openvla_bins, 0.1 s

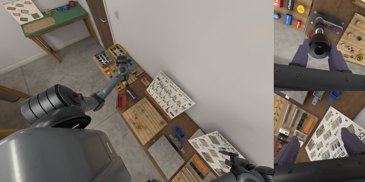R 514 424 539, 0 40 92, 20 -90 39, 94. L -106 -134 848, 0 41 91, 74 62 -27, 43. Base. Camera 1053, 0 -40 -91

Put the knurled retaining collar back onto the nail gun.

128 128 128 128 128 128 255 128 130 132 128 128 128 92 128 128 128
